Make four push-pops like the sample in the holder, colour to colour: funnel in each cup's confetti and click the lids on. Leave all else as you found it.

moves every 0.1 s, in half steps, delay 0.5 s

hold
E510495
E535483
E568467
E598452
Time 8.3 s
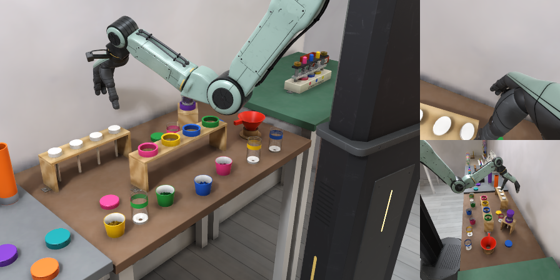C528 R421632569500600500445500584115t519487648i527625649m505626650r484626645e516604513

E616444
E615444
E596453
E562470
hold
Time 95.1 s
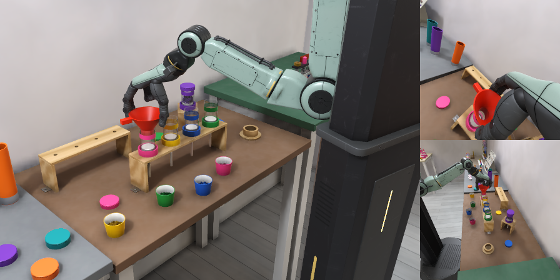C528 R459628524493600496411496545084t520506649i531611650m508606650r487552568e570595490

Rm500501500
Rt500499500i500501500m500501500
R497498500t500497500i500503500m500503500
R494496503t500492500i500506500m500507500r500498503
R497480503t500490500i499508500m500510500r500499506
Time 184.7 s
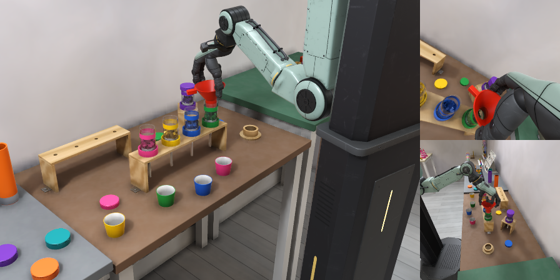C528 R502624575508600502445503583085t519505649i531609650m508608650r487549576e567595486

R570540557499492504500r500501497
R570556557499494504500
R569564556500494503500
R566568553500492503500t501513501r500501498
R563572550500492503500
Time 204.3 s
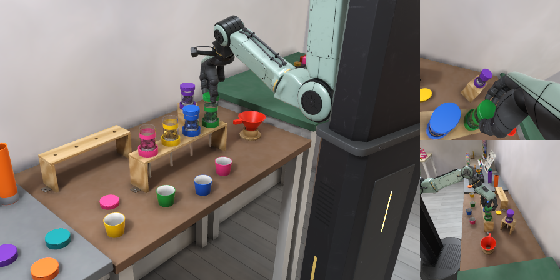C528 R503630576500600501477499597045t519521649i531584650m508586650r486552567e569595485

R500518500501500501500
R500516500
R500516500
R499514501
R500514500t503523496
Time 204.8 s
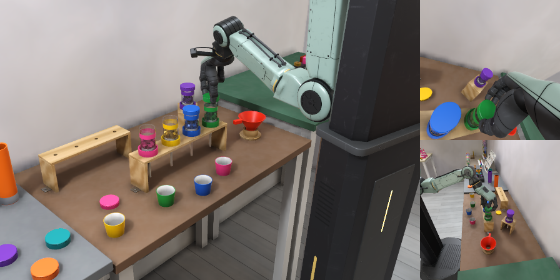C528 R503631576500600500477500597045t519521649i531584650m508586650r486552567e569595485

R500518500
R500518500
R500518500
hold
Rt502523496
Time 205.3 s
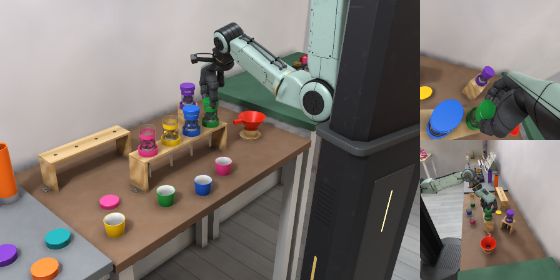C528 R503635576499600501477499597045t519521649i531584650m508586649r486552567e570595484

Rt501517497i499492498m500492498
R500512500t500506499i500497499m500497499
R501508499t501500500i500501500m500501500
R501504499t501500500
R501500499t500499500i500501500m500501500
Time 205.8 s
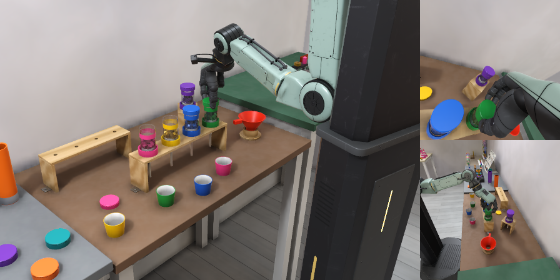C528 R503635576499600501477499597045t519521649i531584650m508585649r486552567e570595484

R500490500i500501500m500501500
R500482500499500499500t500498500i500503500m500503500
R499476504t500495500i499509500m500508500r500498503
R497474511t500492500i499512500m500510500r501497507
R496480524t500491500i499512500m500511501r501497508
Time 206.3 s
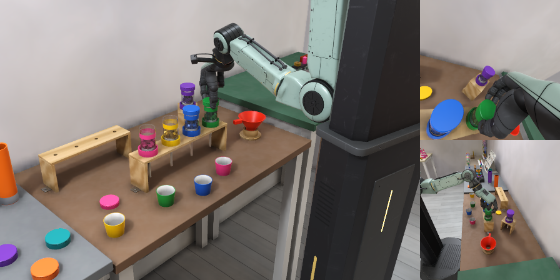C528 R503635576499600501477499597048t520519649i532585650m508587649r486552567e570595484

R494488537t500491500i500511500m500511501r500499507
R495496547t500492500i500510500m500510500r500500505
R495500549t500495500r500500504
R495506538t500498500m500503500
R496510524
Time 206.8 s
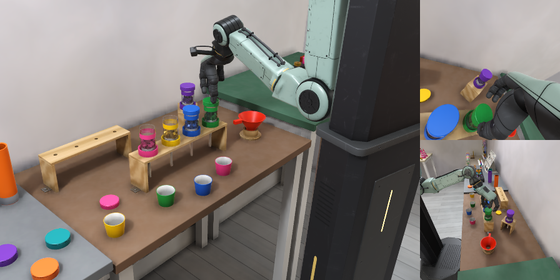C528 R503629578500600500477500597065t519512649i531596650m508596649r486549572e568595486

R499514510
R500518500
R501522499
R501528499t501501500
R501538499
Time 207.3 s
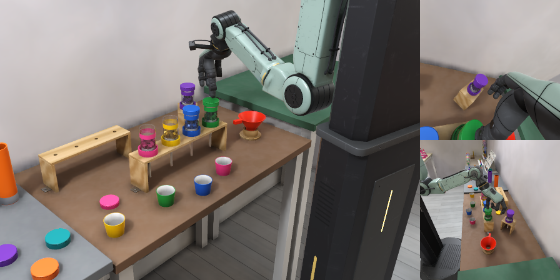C528 R501630589500600499477501597085t519503649i531608650m508608650r487549580e562595494

R501542496
R503542494t502504501
Rt502504501
Rt502505501
hold
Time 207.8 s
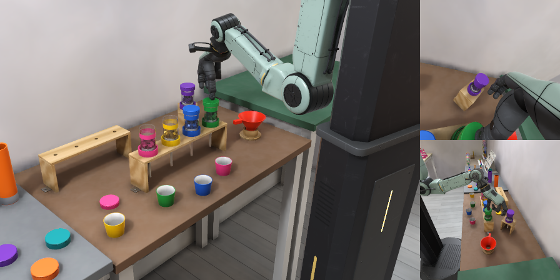C528 R501632591500600499477501597087t519502648i531608650m508608650r487549580e561595495

R503536492t503506502
R503518494
R499496493511502500500t503506502
R483464489513506502500
R463440480510512501500
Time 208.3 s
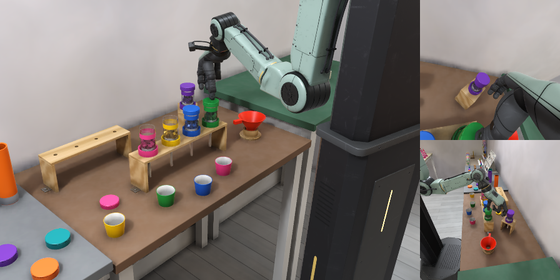C528 R501632591500600495477505597087t518501648i531608650m508608650r487549580e560595497

R437458467506516500500t499498499
R414496458503518500500t499497499
R406526455500520500500t499497499
R408542458500518500500
R415554463500518500500
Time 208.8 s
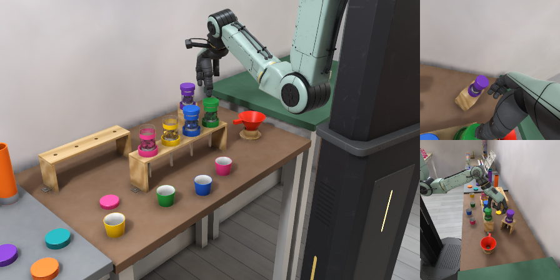C528 R498627589500600499480501598081t521508650i531608650m508608650r487549580e560596496

R424564463499518501500
R432572466499518501500
R437580470499518501500
R446584477500518503500
R458586480500518503500
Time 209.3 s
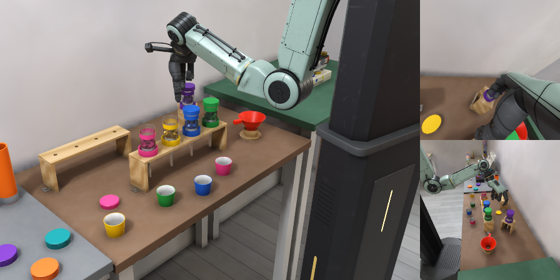C528 R475630578501600501498499600084t520505649i531608650m508608650r487549580e551594501

R470586484499516501500
R479582490500514500500
R487572493501514501500
R494556497500510503500
R499536499499506501500
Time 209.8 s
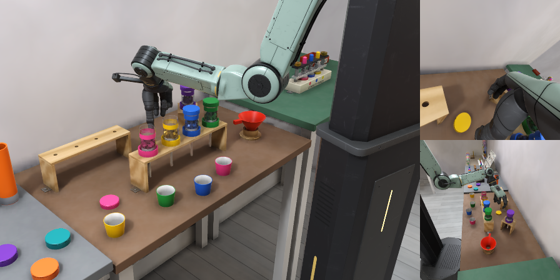C528 R459650570501600500514500599084t520505649i531608650m508608650r487549580e537592504

R500514500
hold
hold
hold
hold
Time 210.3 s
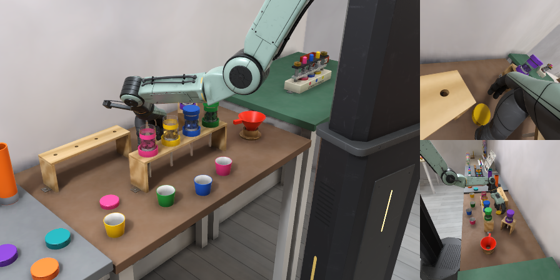C528 R453672567500600500528500596084t520505649i531608650m508608650r487549580e525587507

R500516500t500503500i500496500m500497500
R501532501t500506500i500493500m500493500
R501530501t500509500i500490500m500490500
R500520500t499511500i500489500m500489500
R500510500t499510500i500489500m500489500
R500504500t500510500i500489500m500489500
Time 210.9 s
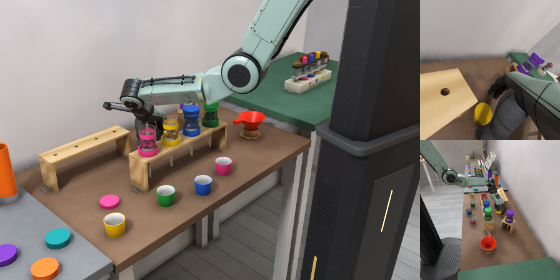C528 R453673567500600500529500596084t520505649i531608650m508608650r487549580e524587507

Rt500509500i500489500m500489500
Rt500510500i500495500m500495500
Rt500499500i500499500m500499500
R501500501t501508499i500498500m500497499r500500499
R503484500501498499500t502516497i499493499m500493498r500500496
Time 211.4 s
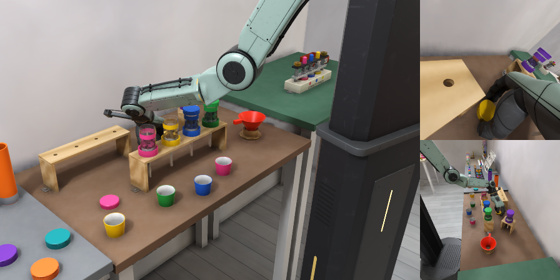C528 R453679567500600500529500596059t519516649i531594650m508595650r487549580e521585509

R501464499501496499500t502522496i499490498m500490497
R501442499500490500500r500500496
R503428497500486500500t501522496i499486497m499486496r500500497
R506420494500484500500r500500497
R507416490500482500500i498487497r500501497
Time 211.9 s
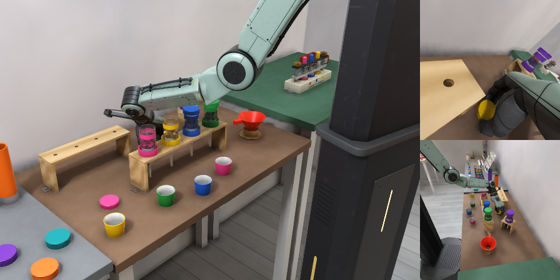C528 R453679567500600500529500596048t519519649i531586650m508587650r487549580e521585509

R511412486500480500500
R516408482499478499500t502523495m500489496r500501497
R521408473499478499500
R527412468500480500500m500489497r500501497
R536420456500480500500
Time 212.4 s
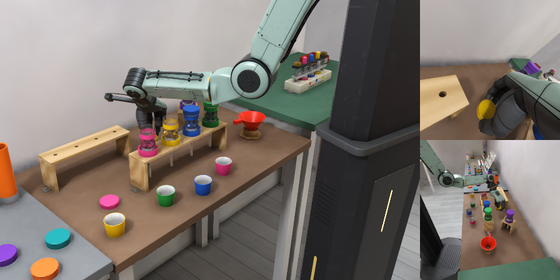C528 R454662567500600500519500598045t519521649i532585650m508586650r487549573e531590505

R543432447499478499500
R550454440499478499500r500501499
R553480434499480499500
R544504445499484499500
R527522468499488499500
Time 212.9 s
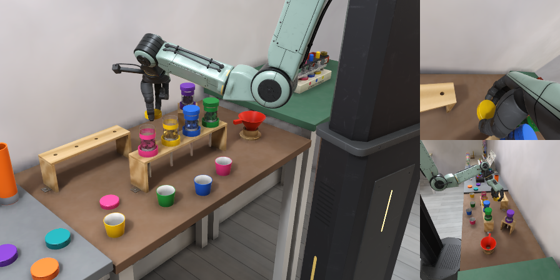C528 R459637561499600501499499600045t519521649i531584650m507585650r487550569e543593500

R511524486499492499500
hold
R499504499
hold
hold
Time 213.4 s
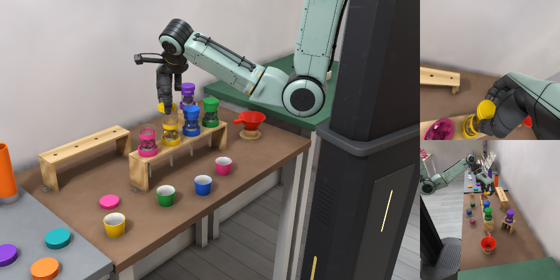C528 R472627545500600501480499598045t519521649i531584650m507585650r487551568e561595493

hold
hold
R500508500
R500514500501500501500
R501516501
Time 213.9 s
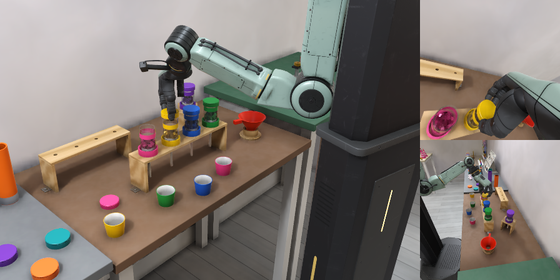C528 R473630543500600500477500597045t519521649i531584650m507585650r487552568e564595492

R501516501
R500516500
R501516499
R500514500
R501518499
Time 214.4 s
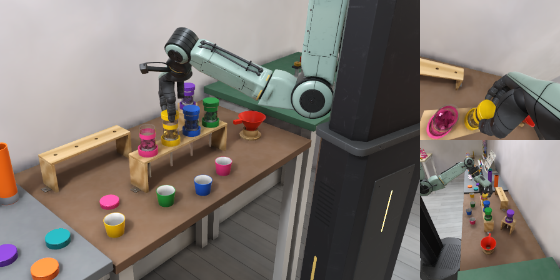C528 R473632543500600500477500597045t519521649i531584650m507585650r487552568e565595492

R501518499
hold
hold
R501510499t500512499i499494499m501495499
R501506499t500501500i500500501m500500501
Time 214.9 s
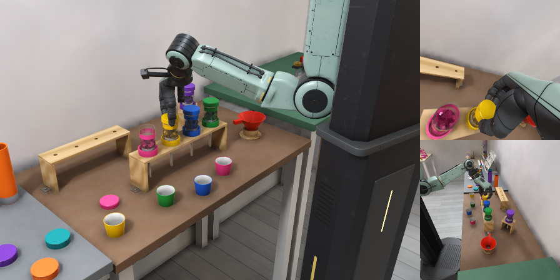C528 R473635543499600501477499597045t519521648i531584650m507585650r487552568e566595492

R500504500t500499500i500501500m500501500
R501500499
Rt501500500i500501500m500501500
R500496500t500499500i500501500m500501500
R500480500t500496500i500505500m500505500r500500501
R496464496t500492500i500511500m500511500r500498505
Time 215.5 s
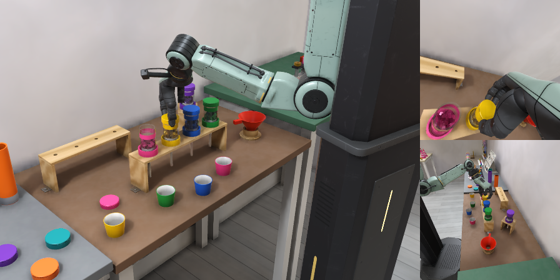C528 R473635543499600501477499597046t519520649i531585650m508586650r487552568e566595492

R480454477500494500500t500491500i500513500m500512500r500499506
R461452457500488500500t500491500i500513500m501512500r500499506
R445468439499484499500t500491500i500511500m501511500r500499506
R435488429499484499500i500508500r500499505
R434506427500484500500t500497500r500499504
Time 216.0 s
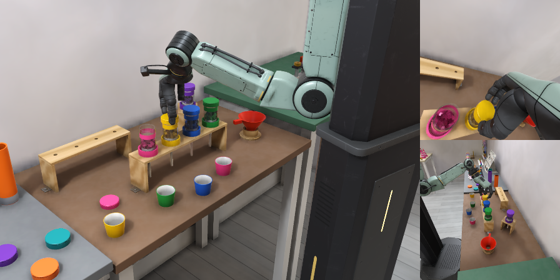C528 R473632543499600501477499597054t519516649i531589650m507590650r487551568e566595492

R434516427500484500500t501500500
R435528429497484500500t500501500
R438540432497482500500
R444554437499482501500
R449564443499484501500
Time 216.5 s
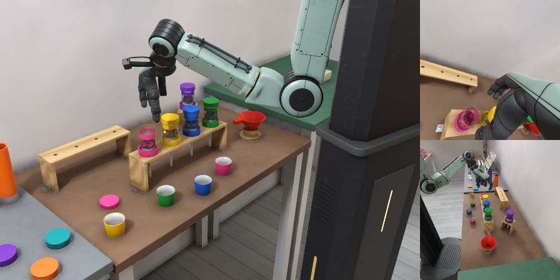C528 R460624528500600501465499594085t519503649i531607650m508607650r487549578e557595493

R457576450499484501500
R464584457499484501500
R472590466499482501500
R478594477499482501500
R485594484497484503500
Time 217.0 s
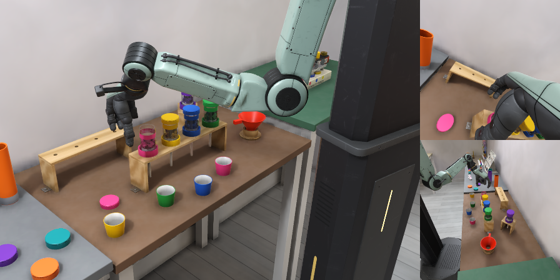C528 R443635509501600501450499587085t519504649i531608650m508608650r487549579e546594491

R492586491497486503500
R497568497499490501500
R501548499500494503500
R501526501500496503500
hold
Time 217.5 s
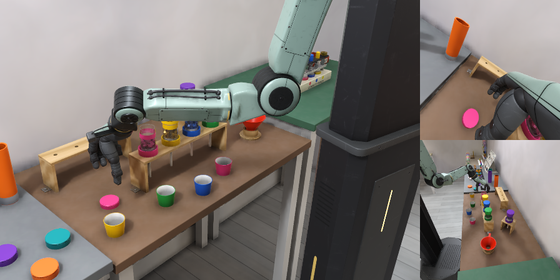C528 R434659499501600501437500578085t519504649i531608650m508608650r487549579e541593489

R501500501
hold
hold
R500516500t500502500i500499500m500498500
R501532501t500506500i500496500m500495500
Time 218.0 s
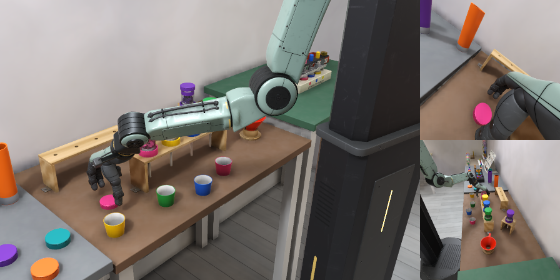C528 R433673498500600500431500573085t519504649i531608650m508608650r487549579e540593489

R500530500t500509500i500492500m500492500
R499520501t500511500i500490500m500490500
R500510500t500511500i500490500m500489500
Rt500511500i500490500m500489500
R503502500t500509500i500489500m500489500
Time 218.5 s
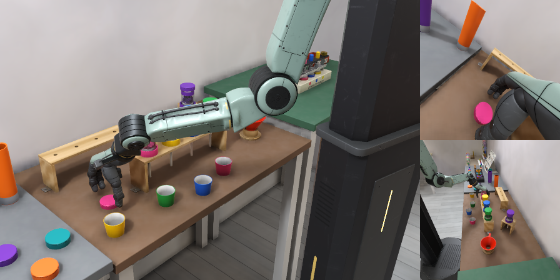C528 R433675498500600500431500573083t519505649i531608650m508607650r487549579e539593489

Rt500509500i500489500m500495500
Rt500499500i500494500m500499500
R499500501t500502499i499498499m500497499
R501484501t501511498i499495498m500493498r500500498
R501460501t502520496i499492498m500490497r500500496
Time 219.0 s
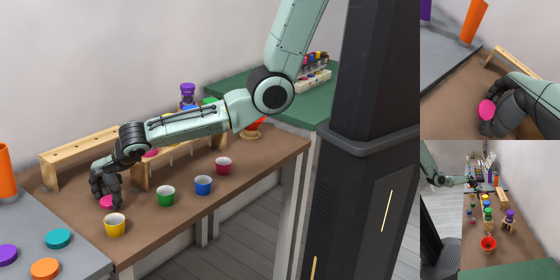C528 R433679498500600500431500573053t519520649i531592650m508591650r487549579e538592489

R504432504t502522496i499490498m499490497
R507412507t501522496i499489498m499489497r500500497
R513406516t501522496r500500497
R517404523r500500497
R525406528r500501497
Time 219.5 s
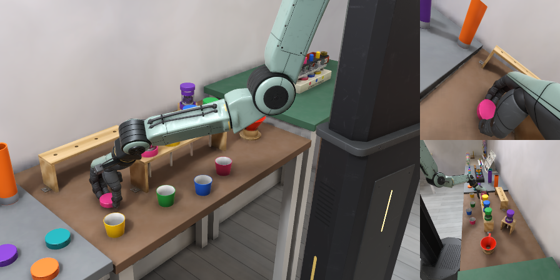C528 R433676498500600500431500573046t520521648i531586650m508587650r487549578e538593489

R529408533r500501497
R535412541
R541418547r500501497
R548428557
R552440561
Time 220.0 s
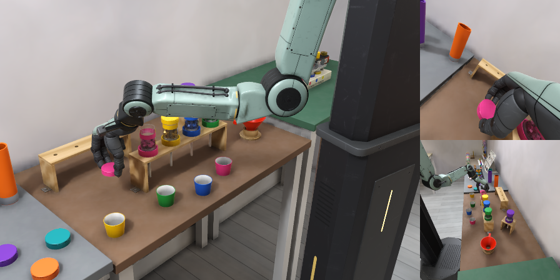C528 R437651502499600500431499573045t519522648i531586650m508587650r487549573e546594491

R555464564i498489498r500501499
R553488563
R536514543
R518528519
R504522504
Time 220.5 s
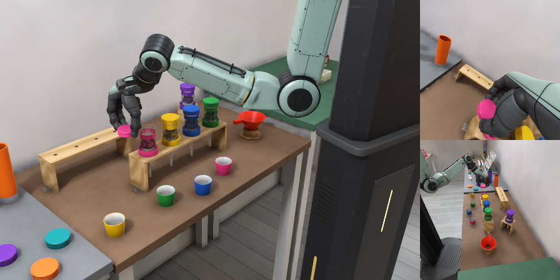C528 R448629515499600500431499573045t519522648i531586650m508587650r487550569e554595493

hold
hold
hold
hold
R500508500
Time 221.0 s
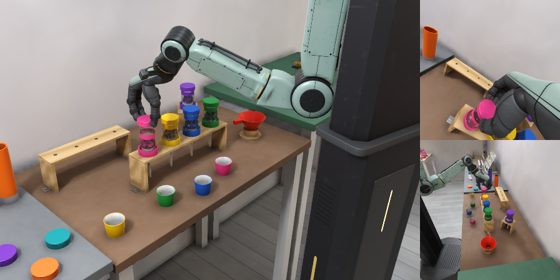C528 R458630526500600500431500573045t519522648i531586650m507587650r487551568e564595492

R500516500
R501518499
R501516499
R500516500
R500516500
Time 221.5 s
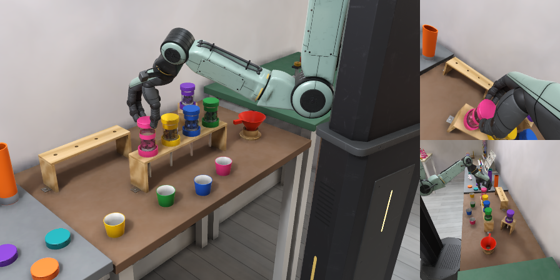C528 R458630526500600500431500573045t519522648i531586650m507586650r487551568e564595492

R500514500
R500518500
R500518500
hold
hold
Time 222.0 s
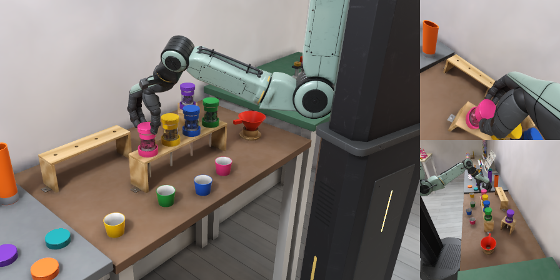C528 R458635526500600500431500573045t519522648i531586650m507586649r487551568e565595492

R500512500t501517498i499492499m501493499
R500506500t500506500i500497500m500497500
R500502500t500499500i500501500m499500500
R500500500m500500499
Ri500501500m500501500
R501498499t500500499i500501500m500501500
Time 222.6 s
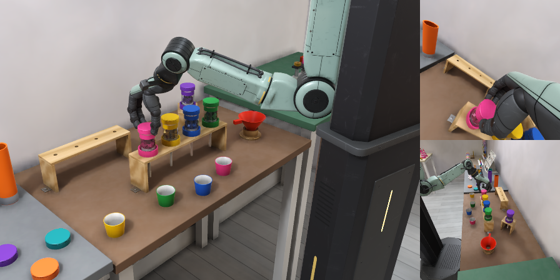C528 R458635526499600500431499573045t519522648i531585650m507586649r487551568e565595492

R501482499t500498500i500503500m500503500
R500464500t500494500i500510500m500508500r500499503
R499442501t501491500i500512500m501512500r500498507
R500430500t501494500m501509500r500497508
R500440500t501498500r500499507
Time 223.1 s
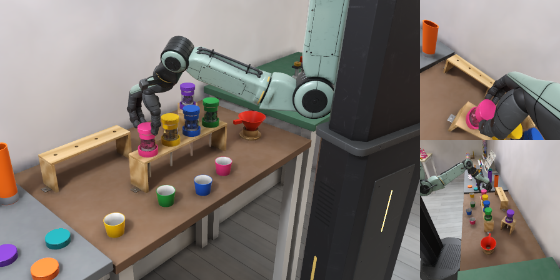C528 R458635526500600500431500573049t519520648i531587650m507588649r487551568e565596492

R500460500r500499505
R500478500r500500503
hold
Rr500500501
hold
